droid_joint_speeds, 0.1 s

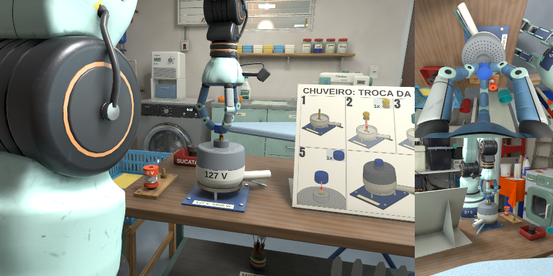R joints -11 4 115 -2 51 -159, 379 70 970, 1 0 -100, -99 16 -1, 24, tips 0 -19 146, 17 11 147, -18 11 146. Torso joints 208. Base. Camera -176 -263 1079, 81 54 -21, 56 -83 2

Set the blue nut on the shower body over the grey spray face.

[0.02, 0.06, 0.03, 0.00, -0.08, -0.02, 0.94, 0.000, 0.000, 0.000, 0.000, 0.000, 0.000, 0.000, 0.000, 0.000, 0.000, 0.000, 0.000, 0.00]
